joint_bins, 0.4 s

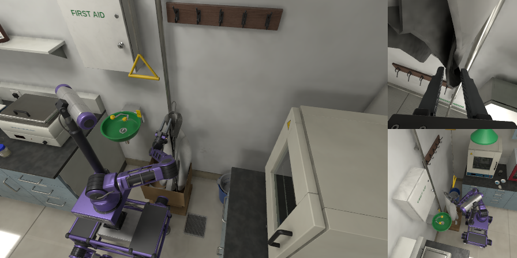R joints -20 82 57 116 -52 -88 -48, 212 574 1062, 20 80 56, -97 26 -3, 31. Torso joints 110. Camera 597 -403 2047, -14 68 -72, 98 20 0

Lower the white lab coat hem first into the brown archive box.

116 128 133 108 143 144 131 71 128
